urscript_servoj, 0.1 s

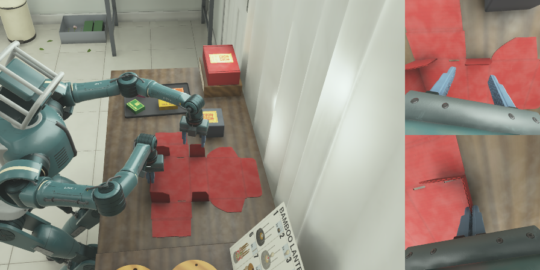R joints 104 21 -104 99 -80 79 -15, 438 -46 64, 2 -1 -100, -100 0 -2, 3. L joints 95 11 -90 45 -87 94 -71, 615 116 102, 0 0 -100, 96 -26 0, 67. Torso joints 243. Base. Camera 536 -1081 1341, 7 71 -71, 100 -6 3
servoj([1.8067, 0.3750, -1.8156, 1.7248, -1.3918, 1.3865, -0.2598]) # right
rq_move(248) # right
servoj([1.6653, 0.1922, -1.5792, 0.7929, -1.5128, 1.6423, -1.2342]) # left
rq_move(100) # left
set_torso([0.243])
set_base([0.000, 0.000, 0.0000])

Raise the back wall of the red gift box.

servoj([1.8061, 0.3825, -1.8139, 1.7491, -1.3837, 1.3885, -0.2529]) # right
rq_move(255) # right
servoj([1.6569, 0.1793, -1.5826, 0.6875, -1.5207, 1.6379, -1.4310]) # left
set_base([0.000, 0.000, 0.0001])
